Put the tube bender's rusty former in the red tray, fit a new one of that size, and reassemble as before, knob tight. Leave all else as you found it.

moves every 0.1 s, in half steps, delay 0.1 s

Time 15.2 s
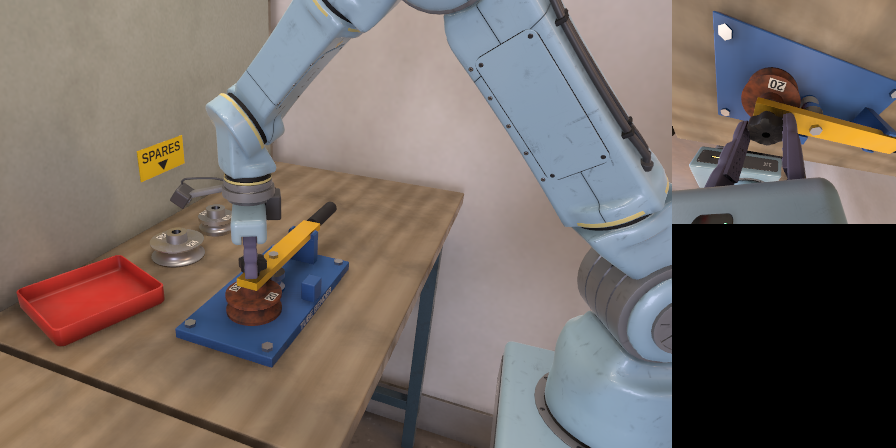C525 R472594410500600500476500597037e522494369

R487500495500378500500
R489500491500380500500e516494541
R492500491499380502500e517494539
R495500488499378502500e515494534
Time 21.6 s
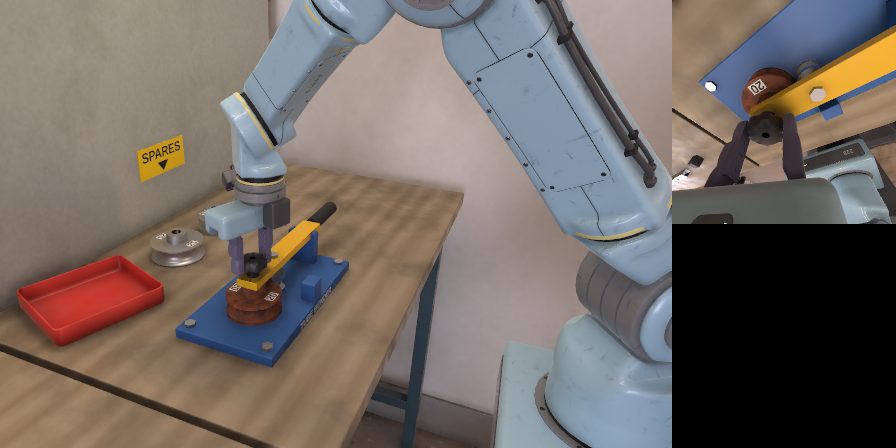C525 R476594409500600500568500574037e520495359

hold
R501500503501490498500
R494500506500448500500
R488500509500404500500
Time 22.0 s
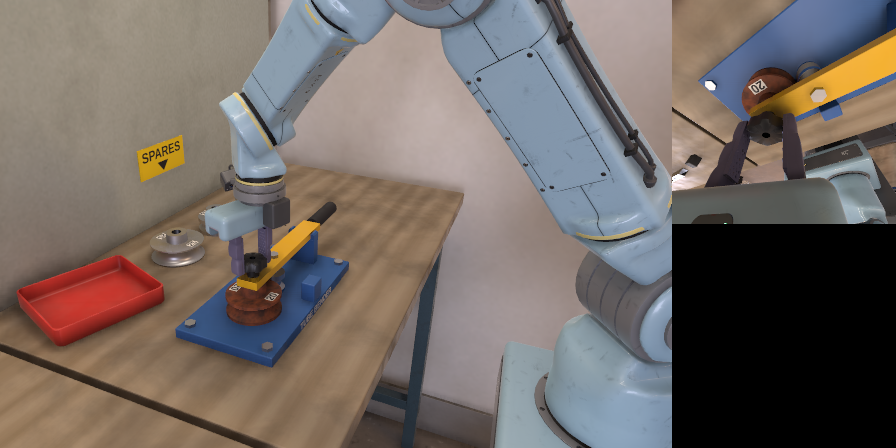C525 R476594410500600500555500583037e520495361

R484500507500384500500
R484500505500380500500e515490550
R483500502500376500500e515492547
R485500498500378500500e511494541
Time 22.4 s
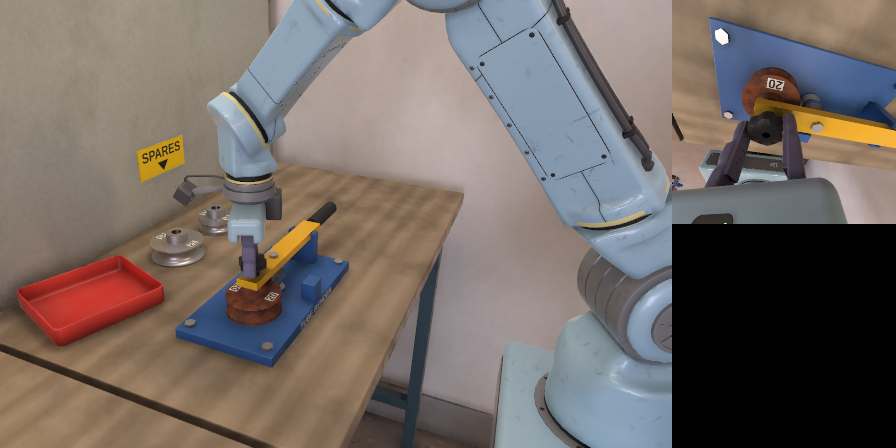C525 R472594410500600500471500596037e523493371

R487500495500380500500e512494536
R488500493500376500500
R492500491500378500500
R494500490500376500500
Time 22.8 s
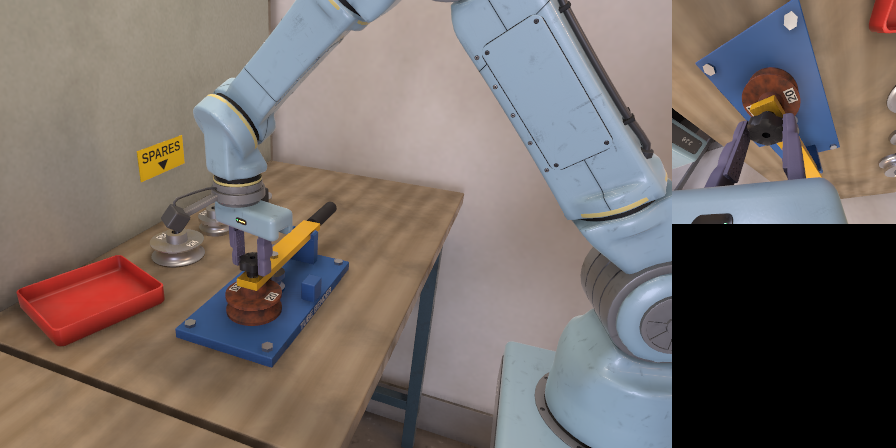C525 R469594407500600500408500538037e525492377

R497500489500376500500
R501500489500376500500
R505500491500378500500
R507500492500376500500
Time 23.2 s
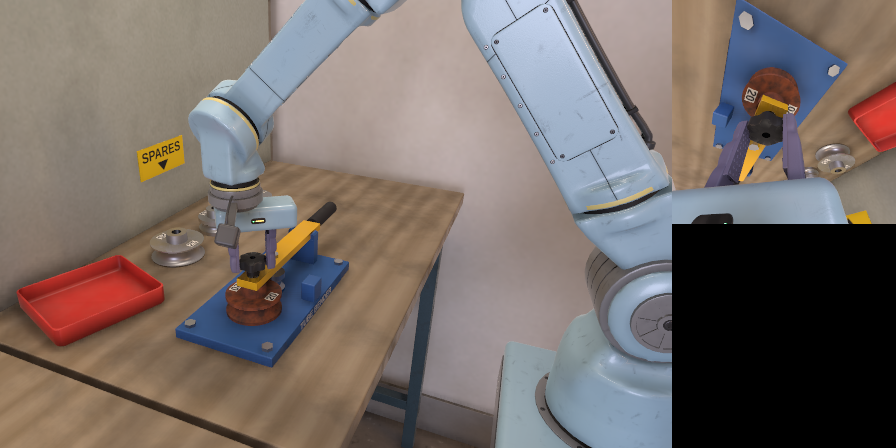C525 R470594403501600500412500452037e529491383

R509500496500376500500
R510500499499376502500
R511500501499378502500
R511500504499376502500
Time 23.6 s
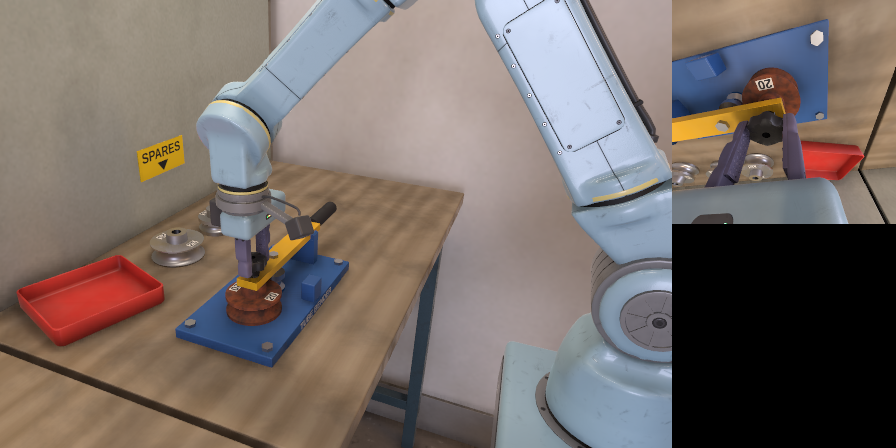C525 R473594401501600500484500401037e533489389

R511500509499380502500
R510500510499382502500
R508500514500384500500e520506546
R506500515500382500500
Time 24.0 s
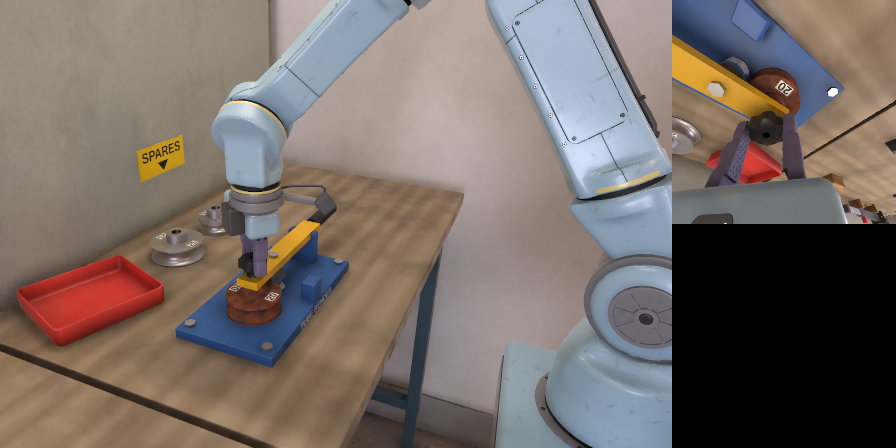C525 R477594402500600500557500418037e537489394

R503500515498386499500
R500500516498386499500
R497500517500388500500
R495500518500388500500
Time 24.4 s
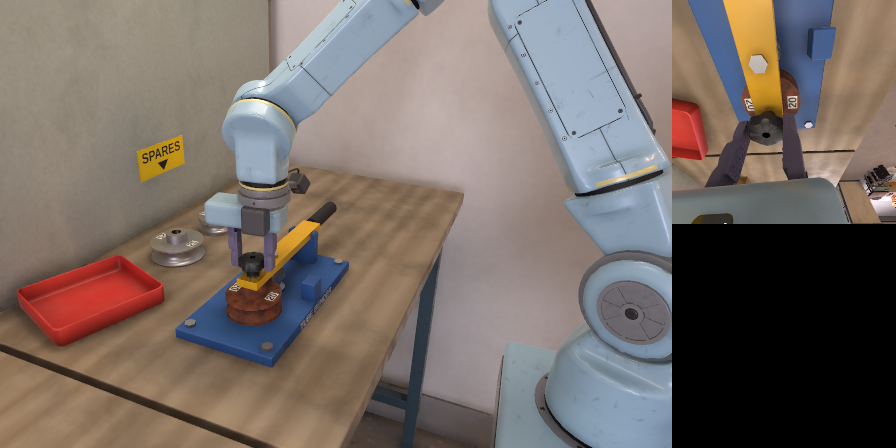C525 R478594406500600500600500497037e541491405

R493500517498390499500
R489500515501390498500
R489500512501402498500
R493500508501442498500
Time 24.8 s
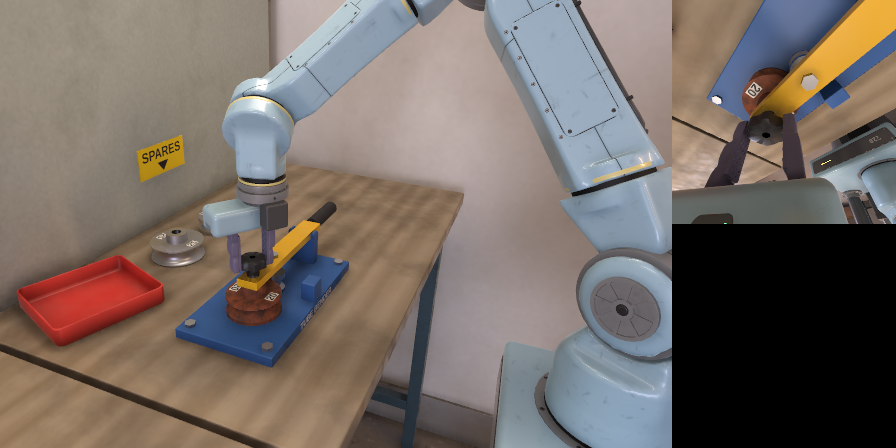C525 R477594409500600500578500562037e543494412

hold
hold
R500500500500498500515
hold
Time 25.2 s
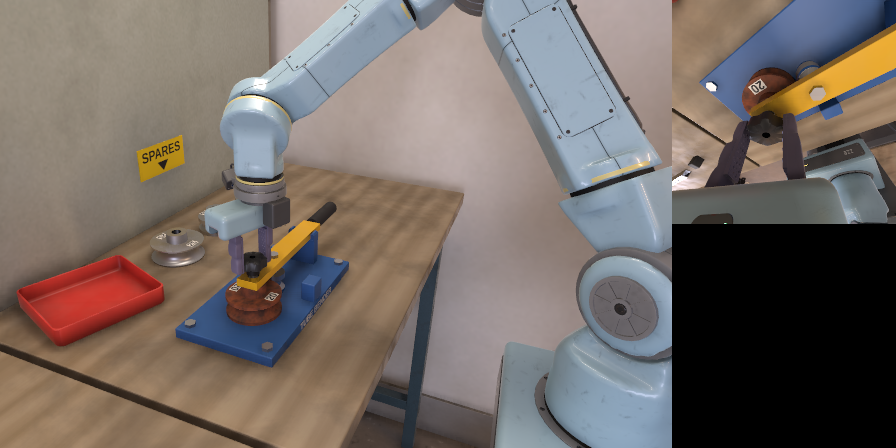C525 R476594409499600500567501574037e543495414

R500500500501500498500
hold
hold
R506500497500532500500
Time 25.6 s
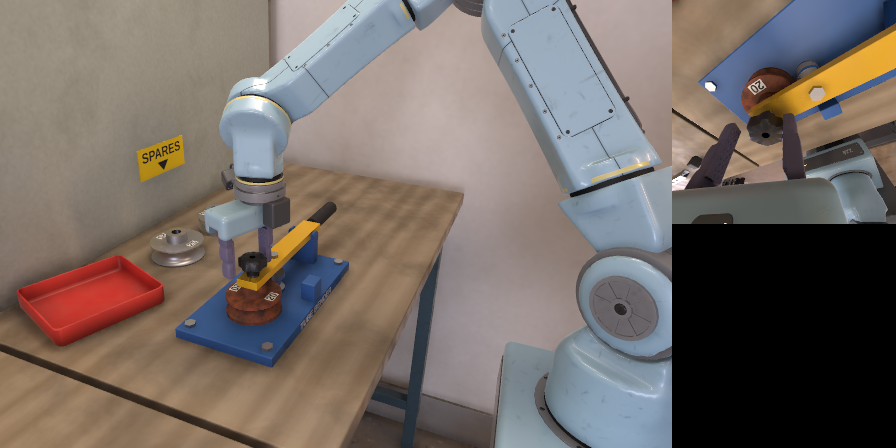C525 R476594409500600500567500574052e543495414

R517500494500576500500
R519500488500600500500
R512500484500606500500
R503500479500604500500
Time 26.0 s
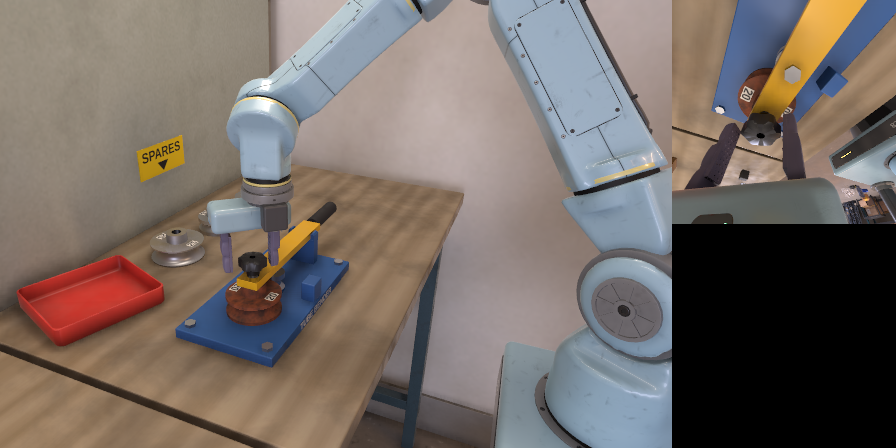C525 R479594407501600500599500516052e543491407

R497498477502604501500
R495500476502608501500
R489500478500606500500
R485500482500606500500
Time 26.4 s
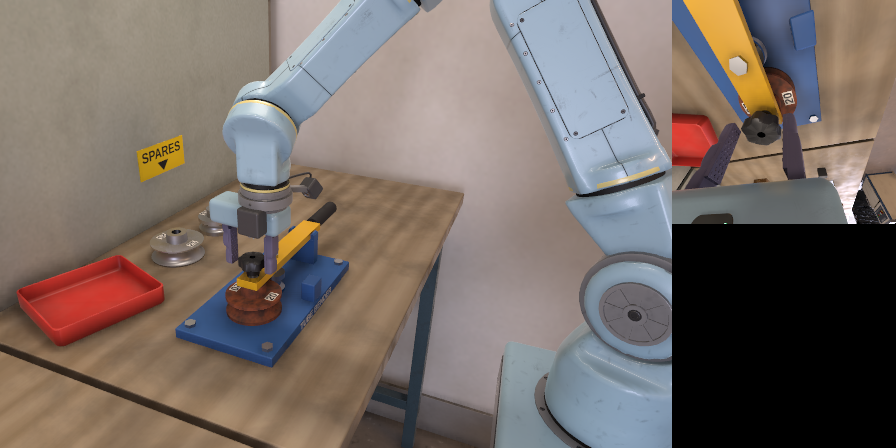C525 R478594402500600500580500440052e539489398

R480500486500608500500
R479500488500612500500
R476500493500616500500
R475500500500614500500
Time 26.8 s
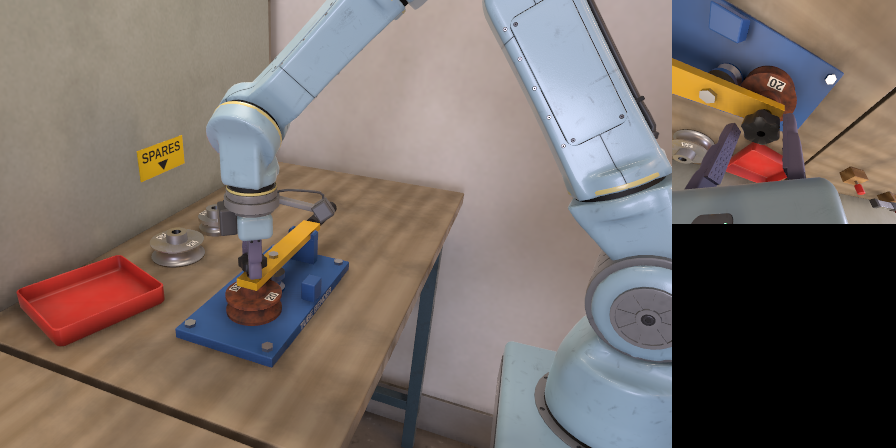C525 R474594400500600500519500402052e536489392

R474500506500618500500
R476500510500620500500
R480500514500618500500e479508481
R484500521500616500500
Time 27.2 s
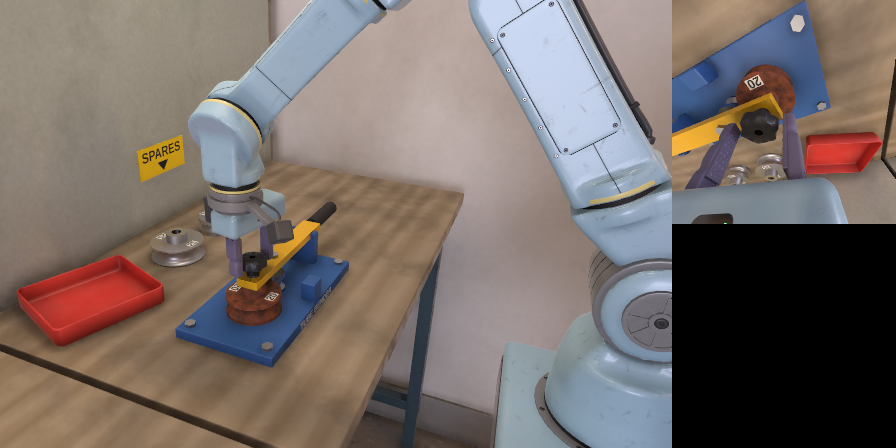C525 R469594402500600500427500432052e529491385

R489502524500616500500
R492500523500620500500
R500500525501618498500
R504500525500618500500
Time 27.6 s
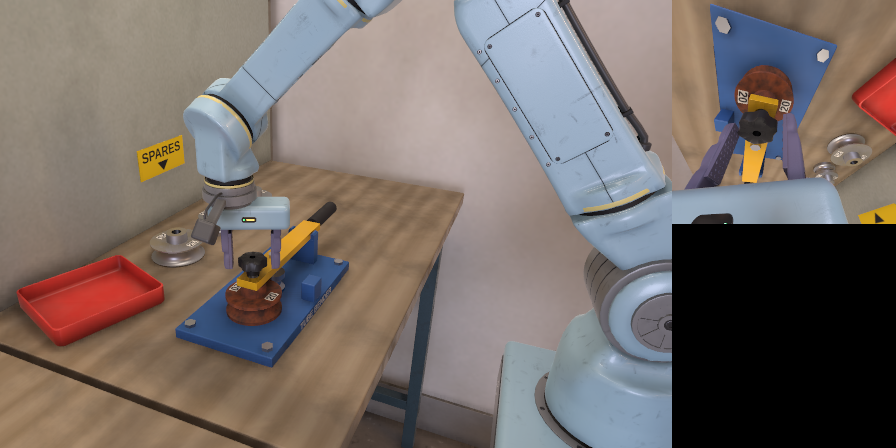C525 R467594406500600500400500503052e526492381

R510500524500618500500
R516500521500618500500
R520502518500618500500
R524500514500618500500
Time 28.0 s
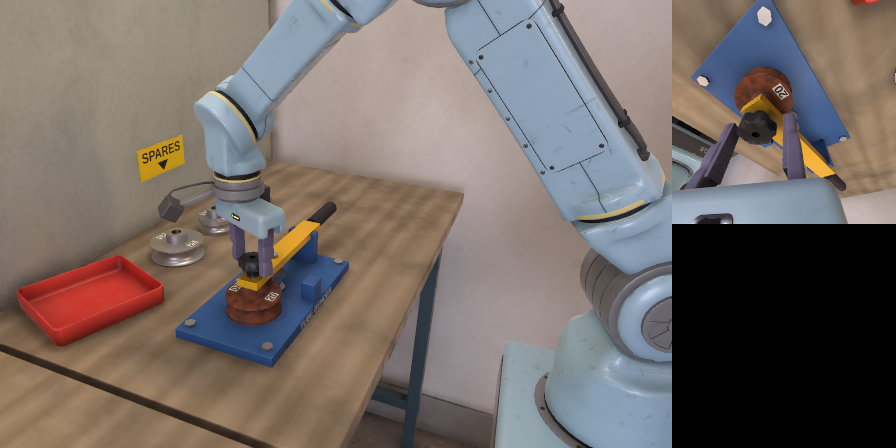C525 R470594411500600500449500586052e523493374

R526500508500618500500
R525500500500618500500
R521500491500616500500e495504460
R517500482500616500460
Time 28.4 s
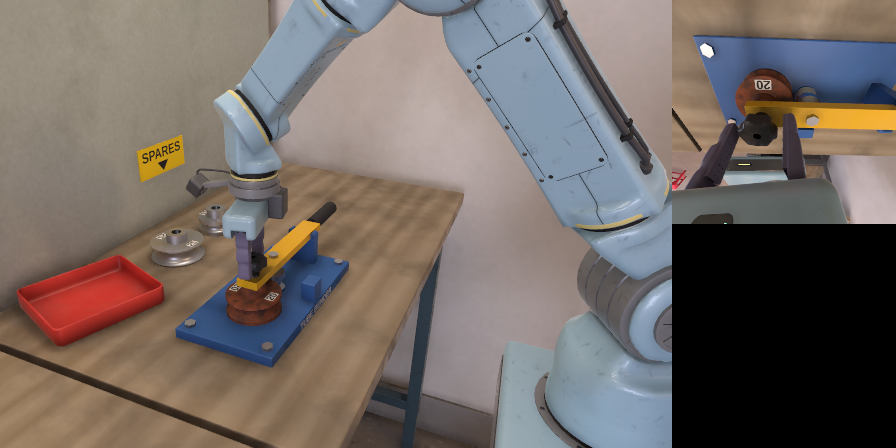C525 R475594412500600500525500597052e521494367

R511500485500582500460
R502500492500534500460
R501502498500506500460
R501500503501498498500
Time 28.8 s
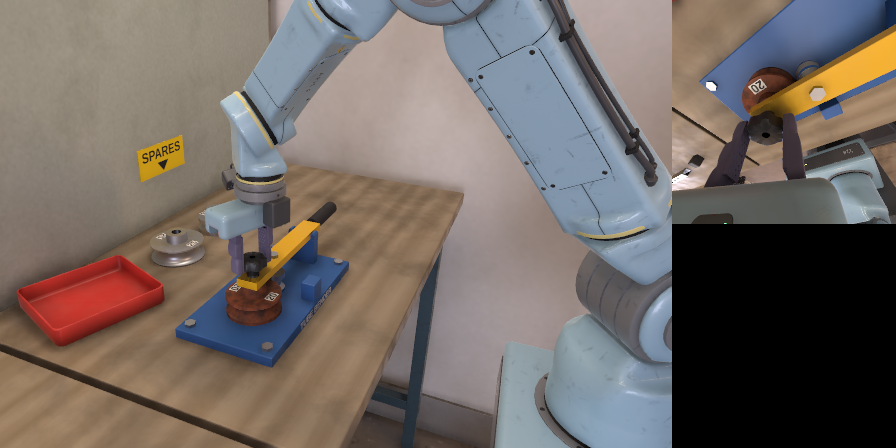C525 R476594409500600500568500574037e520495360

R497500505501462498500
R489500507500414500500
R484500507500386500500
R483500506500380500500
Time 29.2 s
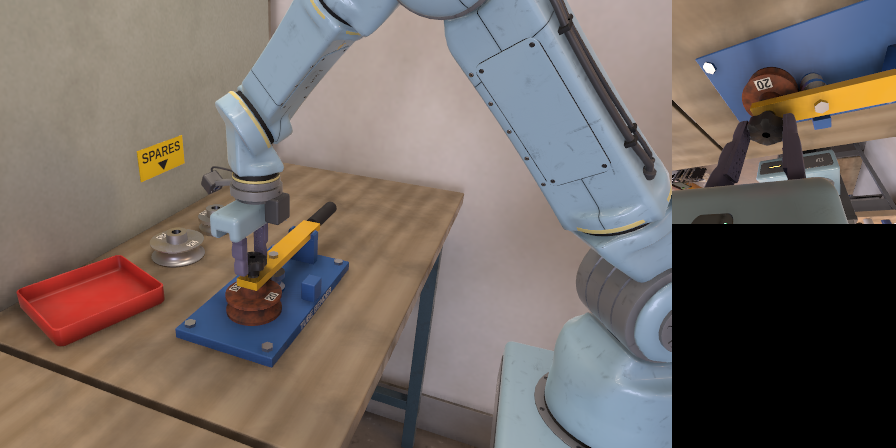C525 R474594410500600500533500594037e521494363

R483500502500378500500
R485500498500378500500
R484500496500376500500
R488500493500378500500
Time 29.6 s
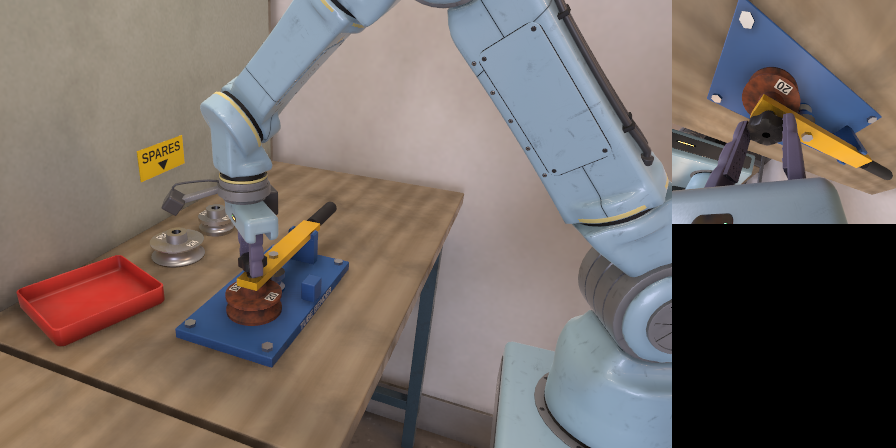C525 R470594409500600500438500579037e524493373

R491500492500378500500
R493500489500376500500
R497500489500378500500
R499500490500378500500
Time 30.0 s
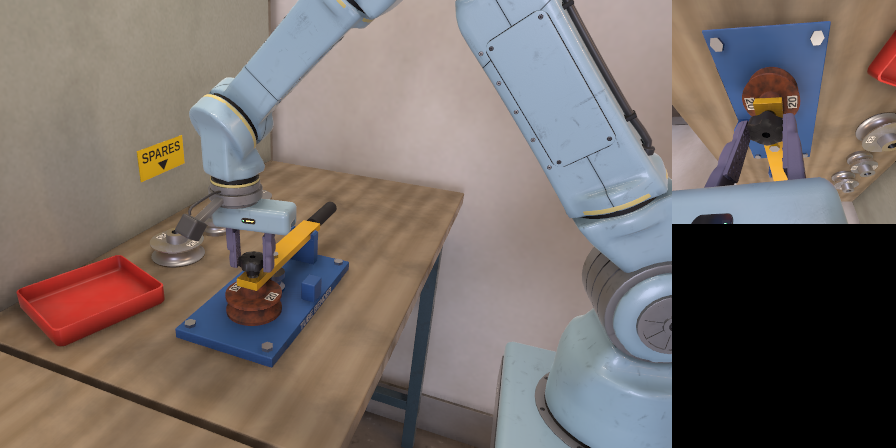C525 R469594405500600500400500500037e527491379

R503500490500378500500e520494539
R507500492500376500500
R507500495500378500500
R511500497500376500500
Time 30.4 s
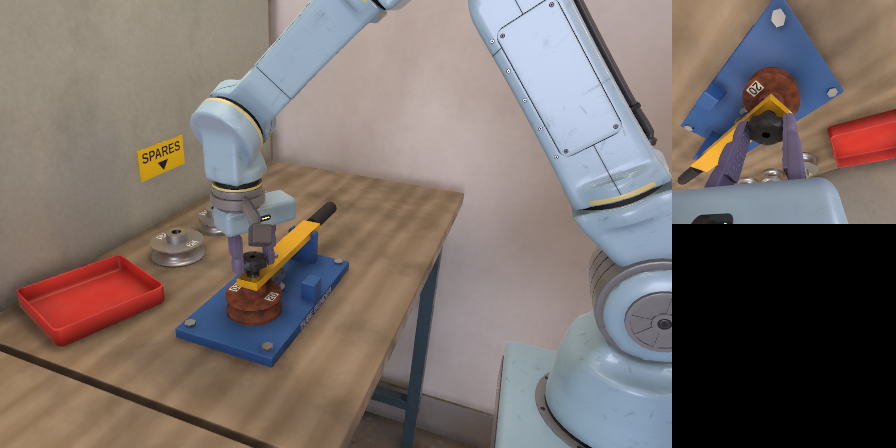C525 R471594401501600500437500423037e531490386

R511500501500376500500
R511500504500374500500
R512500507499378502500
R510500510499382502500
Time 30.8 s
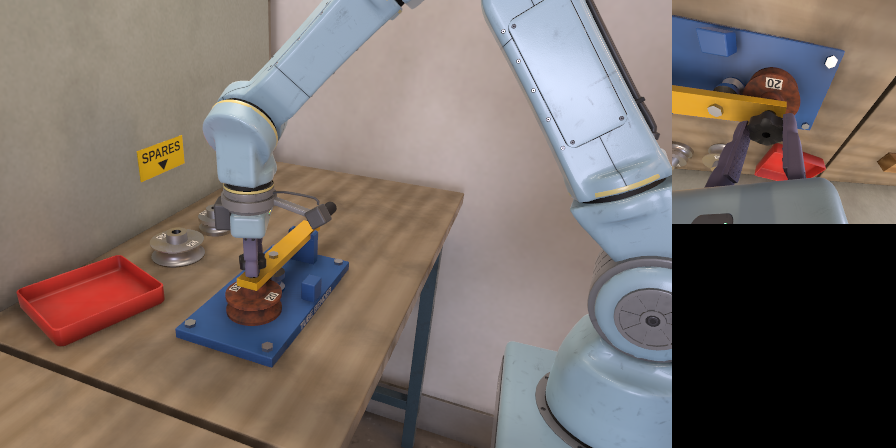C525 R475594401500600500522500402037e536489392

R507500513500384500500
R506500515500382500500
R505500516500384500500
R502500517500388500500
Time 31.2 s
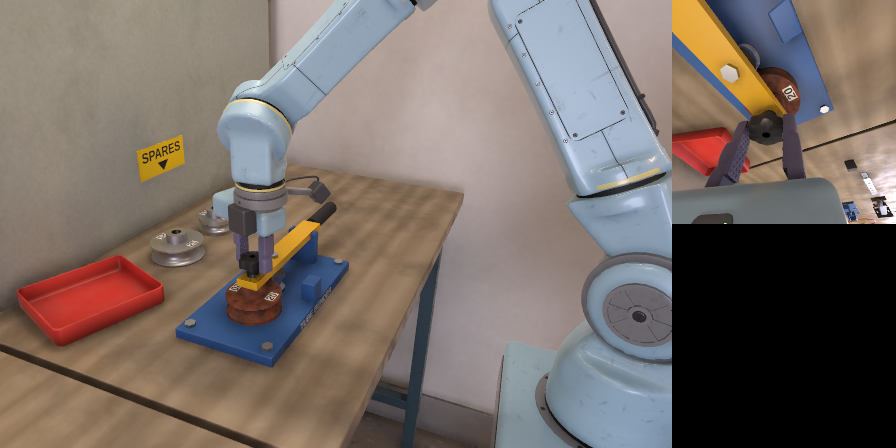C525 R478594404500600500587500451037e540489400

R499500518498388499500
R495498518500390500500
R493498517500388500500
R489496515500388500500
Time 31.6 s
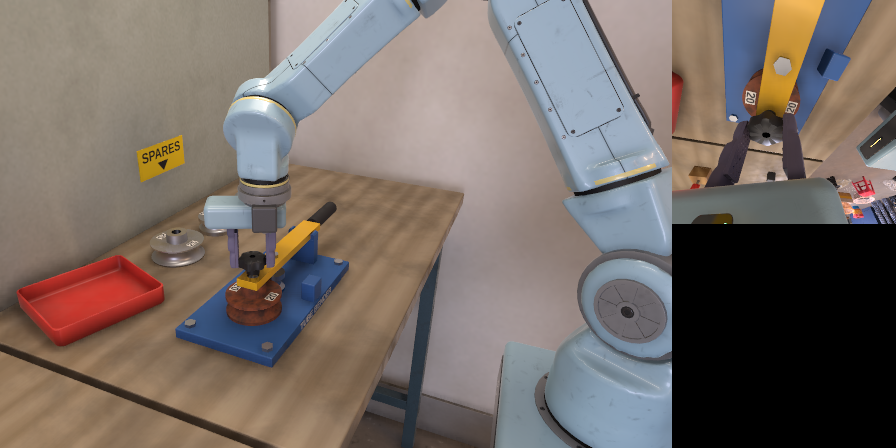C525 R478594407500600500595500532037e542492408

R488494514501398498500e508522543
R492494509501432498500e506516531
R497498505500472500500e504506514
R500498500
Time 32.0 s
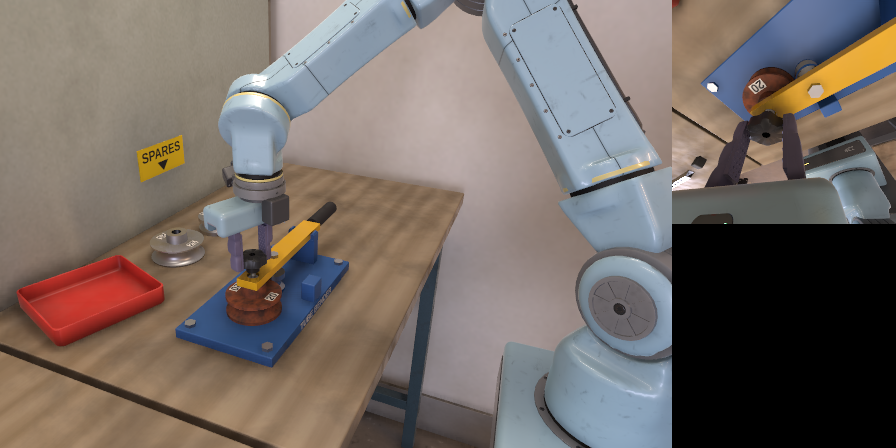C525 R476593409500600500568500574037e543495414

hold
R500498500
R502480497500502500500
R505460491500508500500
R524466470500534500500
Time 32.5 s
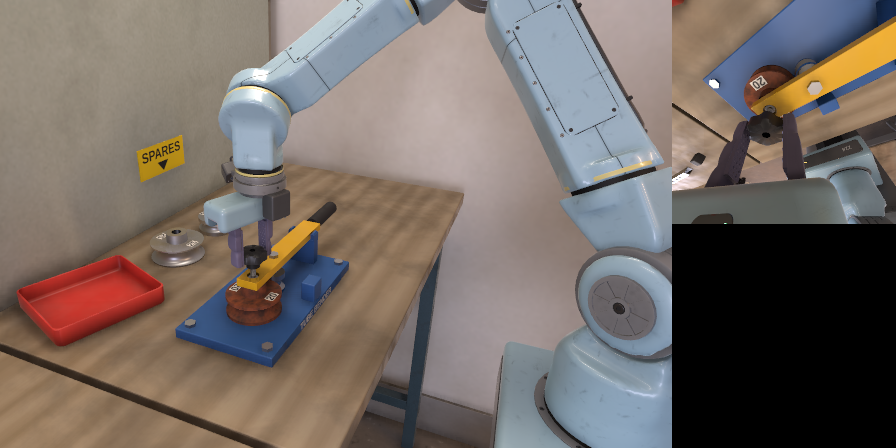C525 R476590409500600500568500573037e544494414

R544490442500564500500
R555510423500580500500e515456421
R553518422500580500500e507462419
R550524425500580500500e505472430
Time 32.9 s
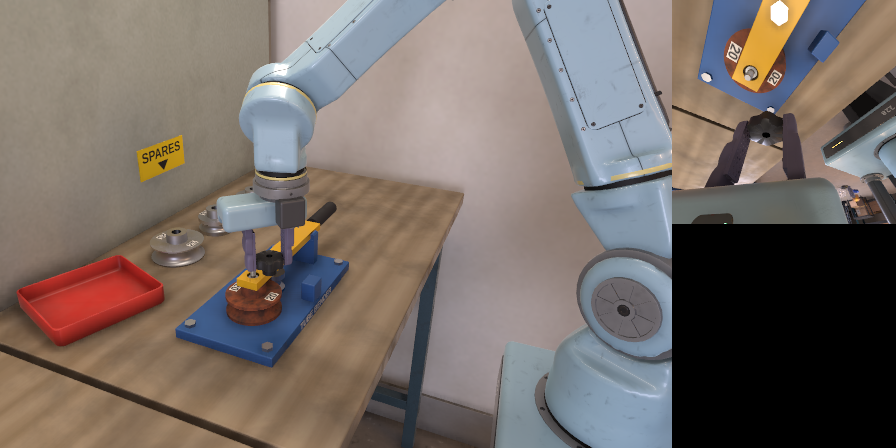C525 R487589394500600500596500527037e549484398

R548528428499578502500
R545530429499576502500
R536548440500564500500
R524576458500544500500
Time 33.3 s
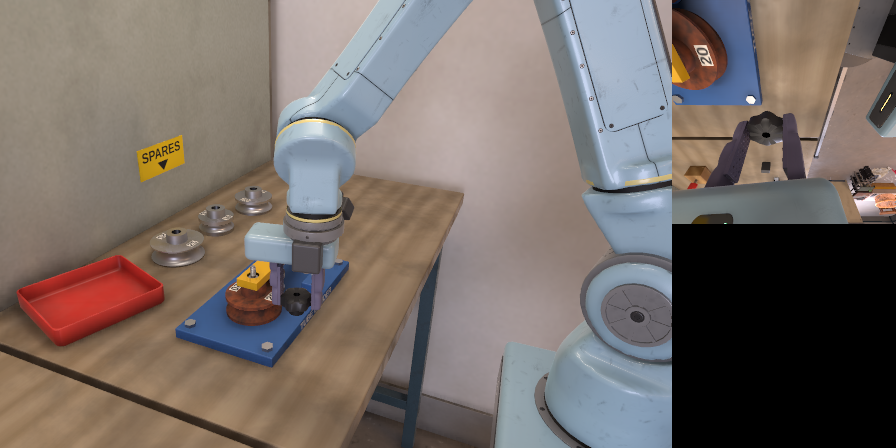C525 R497597379500600500596500473037e547482387

R512582479500524500500
R505566491500510500500
R501544498
R499530502
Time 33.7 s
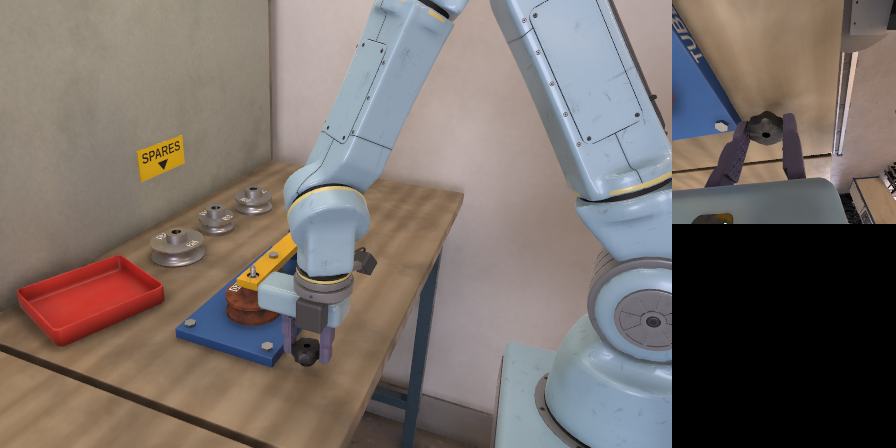C525 R498611376500600500593500462037e535488386

R500516500
hold
hold
R500502500500500500515
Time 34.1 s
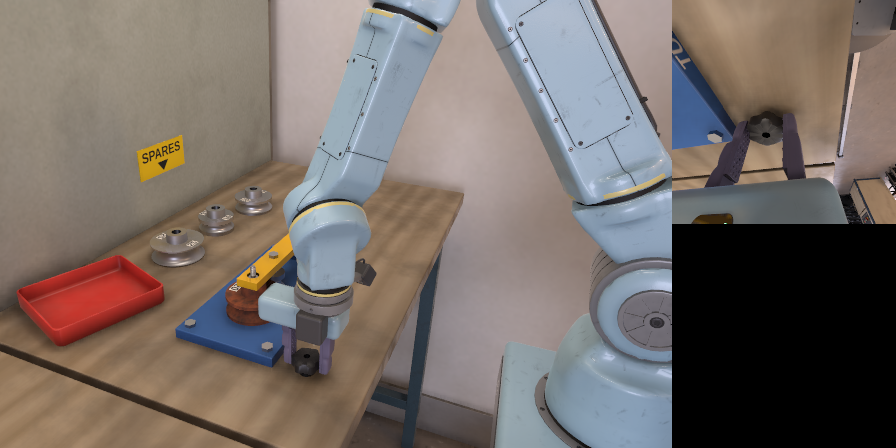C525 R499613376500600500593500462037e533489386

hold
hold
hold
hold
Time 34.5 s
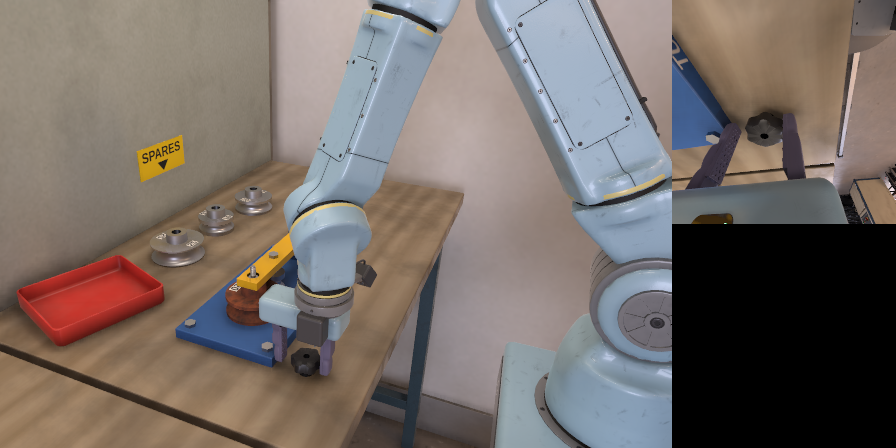C525 R499614376500600500593500462051e533489385

hold
R505486498
R509468496
R509442496500500500500
R503426502501500498500
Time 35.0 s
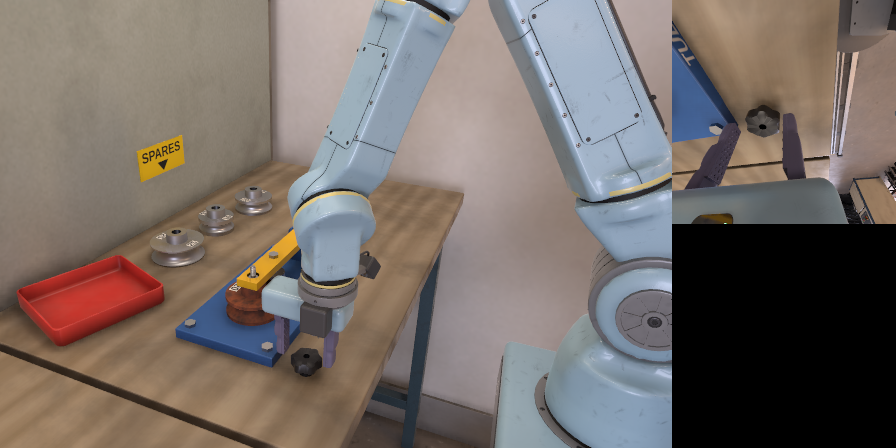C525 R500607376500600500593500462052e540485385

R497418526506500497500
R494422552513500493500
R490450582521500491500
R488476603527500488500
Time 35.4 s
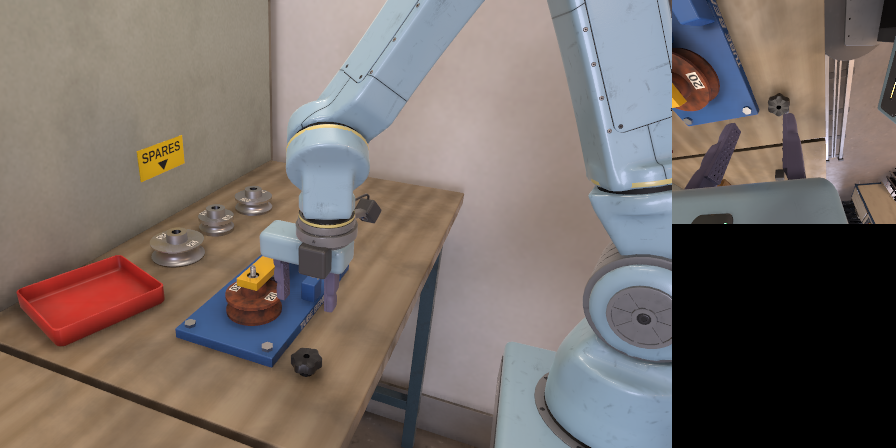C525 R499591386503599510593500462052e551479383

R483492615531500485500
R483494615530500487497
R486494614532500488500
R485496616532500488500
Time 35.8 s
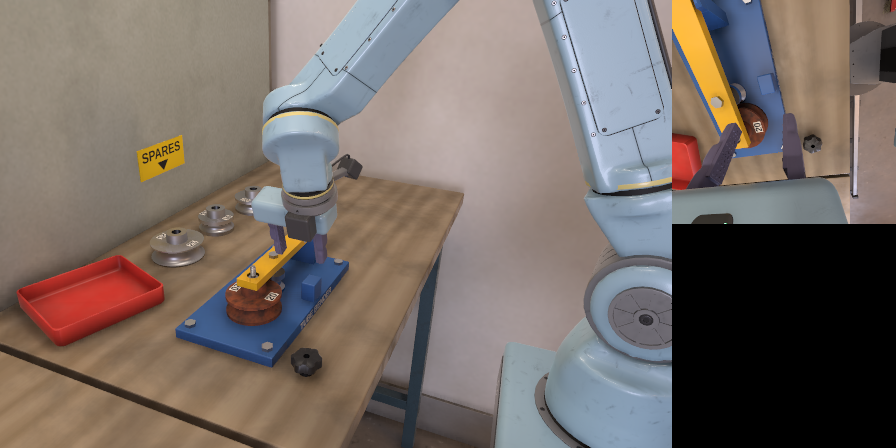C525 R496589411513594531592500462049e545483387

R484496613532500488500
R484496606530500487500
R489496581524498490500
R492498555517498494500
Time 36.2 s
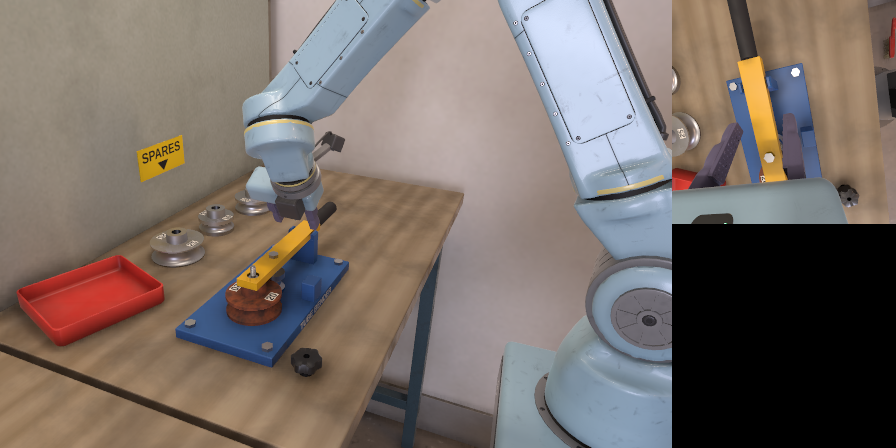C525 R493588433521584550592500462049e538487391

R496498528
R497500510
hold
hold
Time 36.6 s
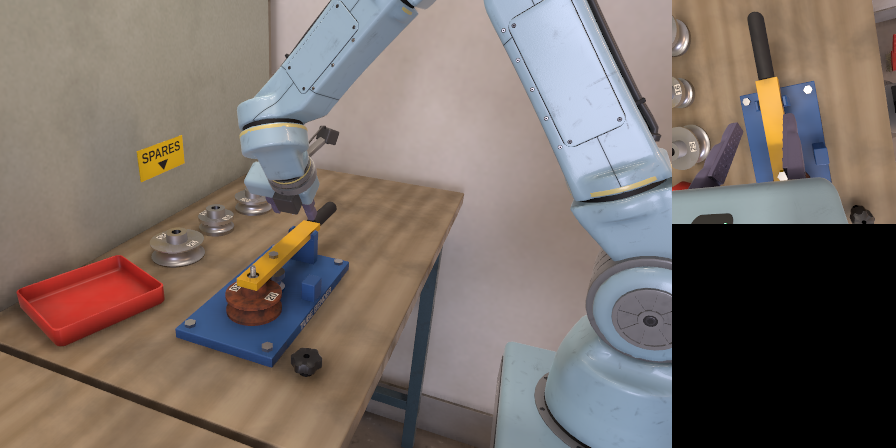C525 R492588436522582553593500462049e536488391

hold
hold
R502520497
R505540496
R504548498
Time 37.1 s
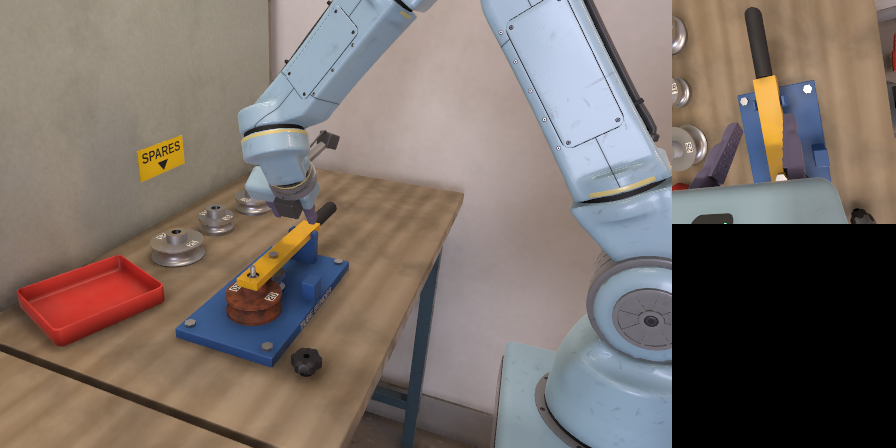C525 R492592436522582553593500462049e534490392

R500544500
R494542503
R485534506
R489520503
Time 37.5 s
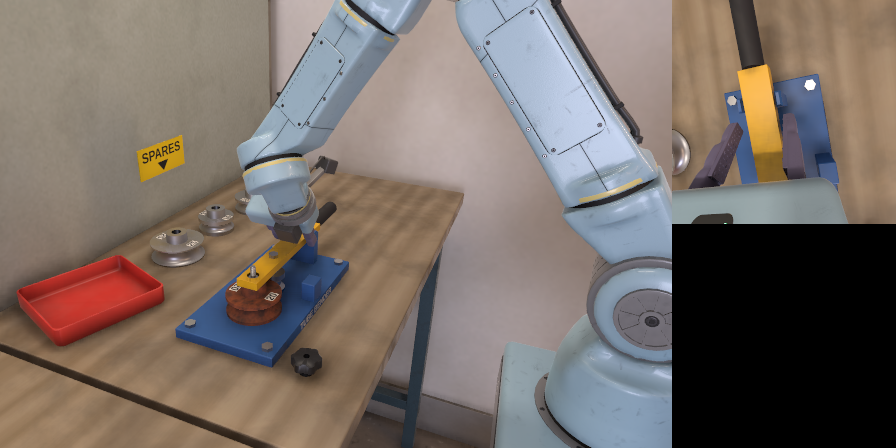C525 R491601436522582553592500462049e528495395

hold
hold
R500498500500500500460
R500500500500500500460
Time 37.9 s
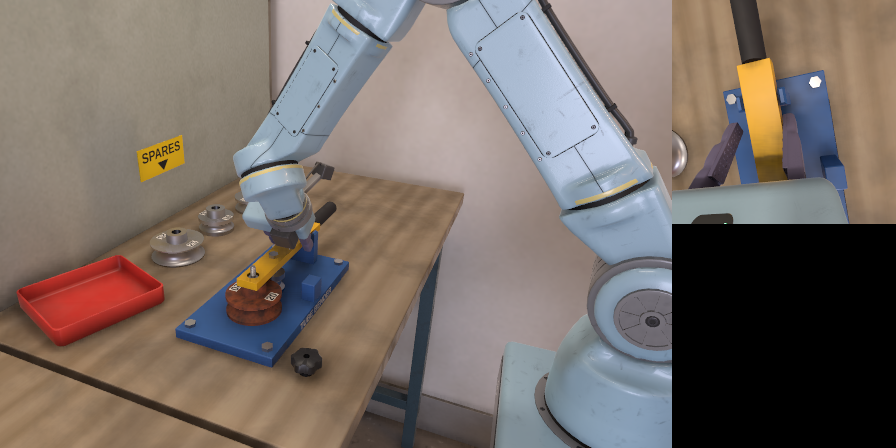C525 R491602436522582553593500462049e528495395

R500500500500500500460
R500500500500500500461
hold
hold
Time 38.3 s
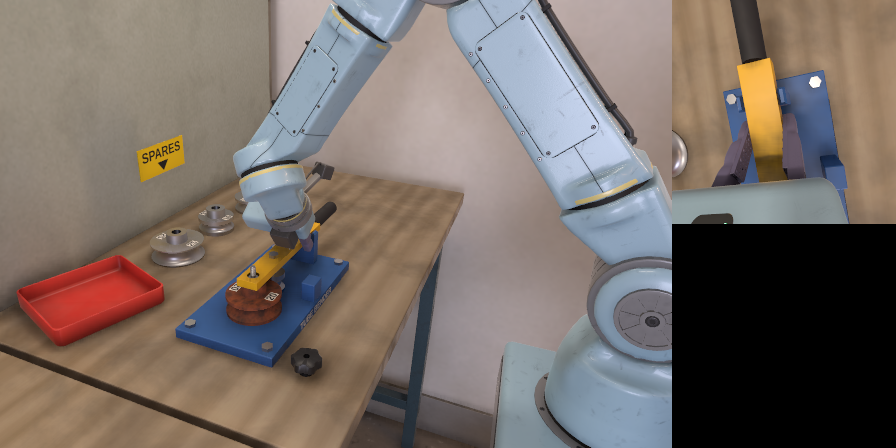C525 R491602436522582553593500462032e528495395

hold
hold
R500482500
R500464500
R500446500
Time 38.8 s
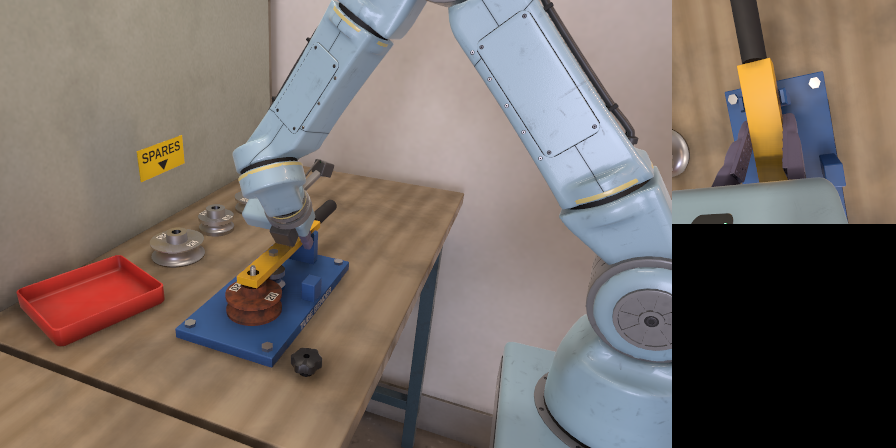C525 R491599437522582553593500462032e528495395

R505440498
R531448490e547466485
R562464480
R586484473
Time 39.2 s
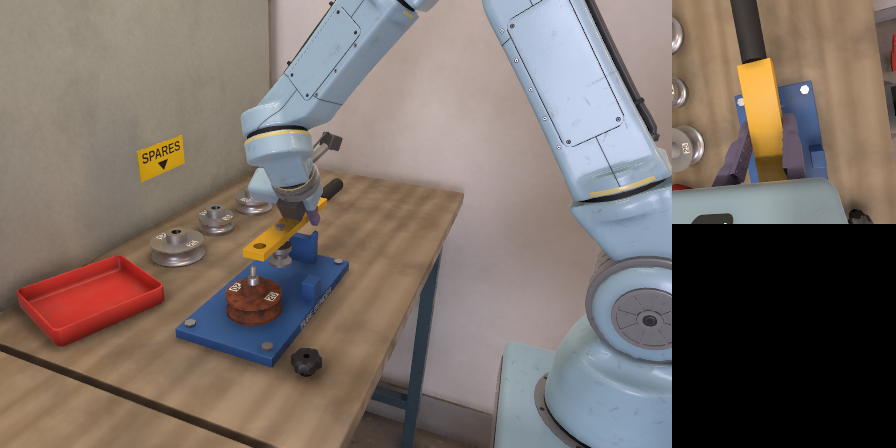C525 R495589435522582553593500462032e536488392

R594502468
R593522470496500502500
R582540473491500504500
R552562481483500506500
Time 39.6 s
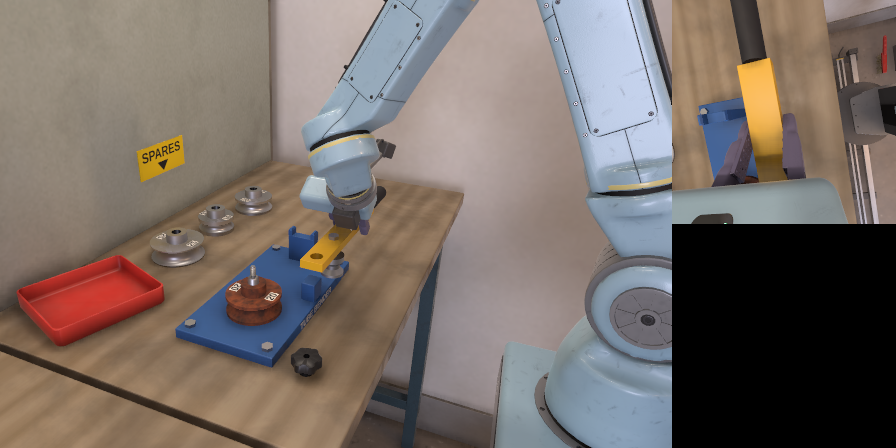C525 R517593428520584550593500463032e548481387

R518576489479500509500
R502564497483502506500
R499542497491502504500
R499526497495500504500
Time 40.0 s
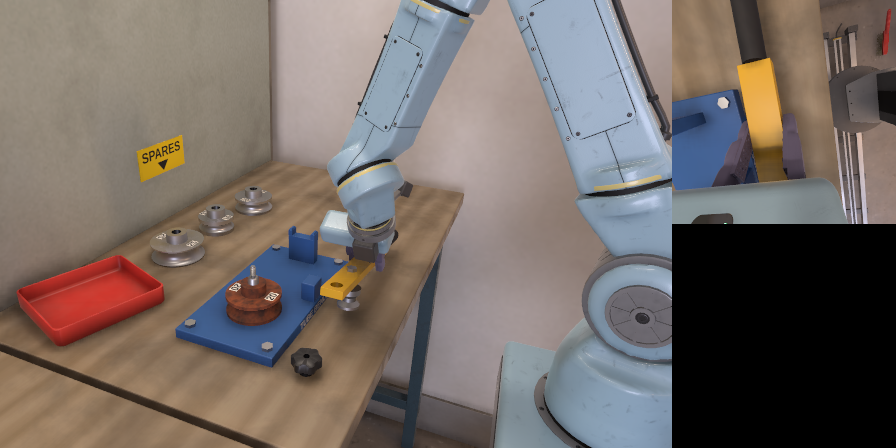C525 R520606427517590540592499462032e544485393

R499518497
R500508500
hold
hold
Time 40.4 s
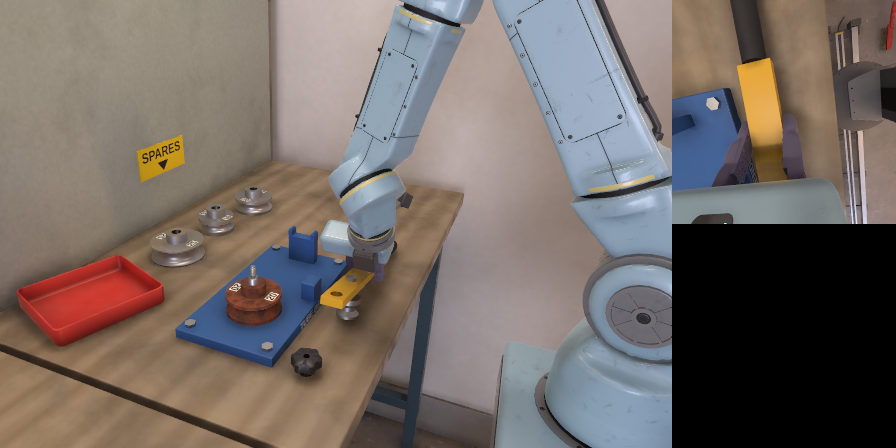C525 R520609427516591538593500462032e541487395

R500498500
hold
hold
hold
R500500500500500500517
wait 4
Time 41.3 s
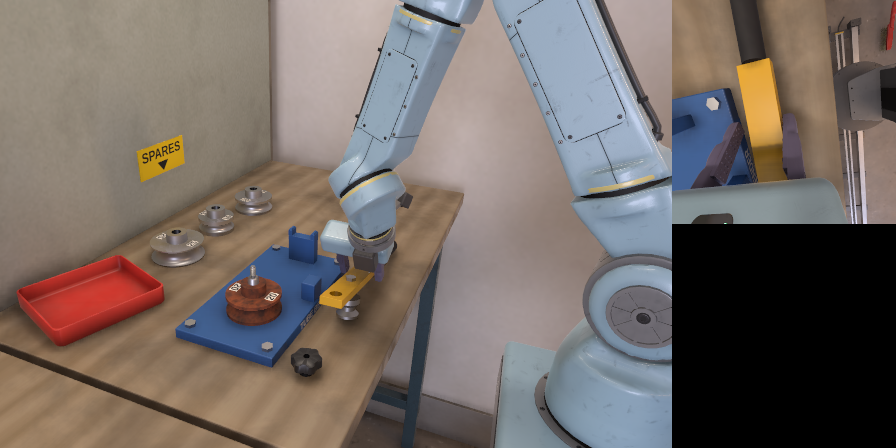C525 R520609427516591538593500462049e541487395

hold
R508484498
R513462493502502501500
R501436489503514506500
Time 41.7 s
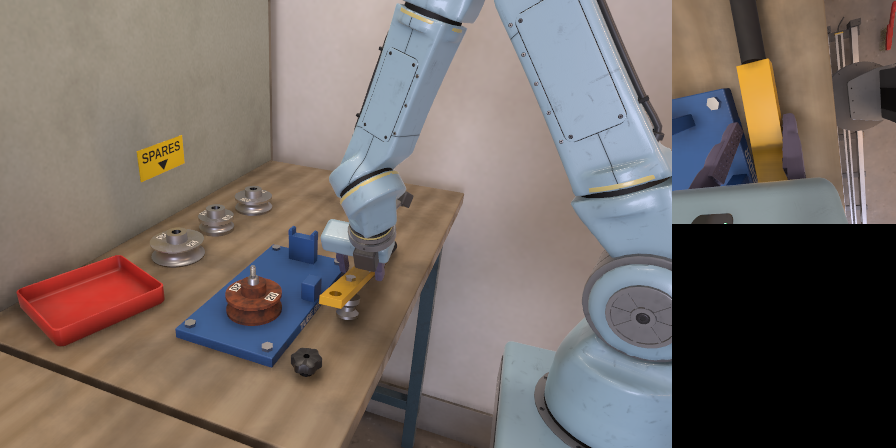C525 R520608427516591538593500462049e542486395

R480418482505532512500
R457414471510562527500
R439424461515586538500
R432444462514596545500
